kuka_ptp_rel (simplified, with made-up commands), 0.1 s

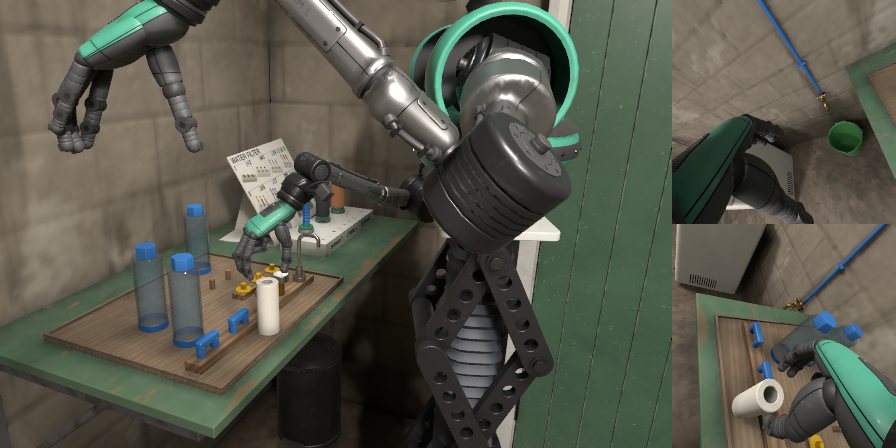R joints 5 12 -35 118 7 -77 10, 381 1 144, 1 0 -100, 86 50 1, 57, tips 15 11 124, 24 83 126, 6 83 126, -10 40 66, -21 39 60. L joints 21 70 16 112 72 -96 15, 418 426 462, 0 0 -100, -100 0 0, 96, tips 15 12 123, 21 -106 124, 4 -106 125, -13 -107 122, -28 -104 102. Torso joints 433. Base. Camera 173 944 542, 7 -95 -30, -100 -8 1

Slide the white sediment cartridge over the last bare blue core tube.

R: PTP_REL {A1 -0.22, A2 0.05, A3 -0.11, A4 -0.33, A5 -0.16, A6 0.54, A7 0.04}
R: GRIP(57.9)
